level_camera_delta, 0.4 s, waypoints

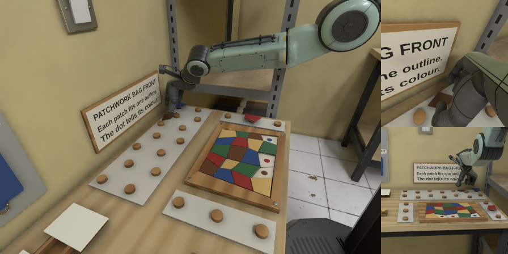R -106 354 712, -37 93 -5, -19 -2 98, 26, tips 22 24 128, 22 86 130, 8 52 89, -13 49 80. Base. Camera 384, -2 53 85, 100 4 0

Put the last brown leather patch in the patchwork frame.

R498510500500490500501t500501500i500500500m500500500r500500500 B500500501
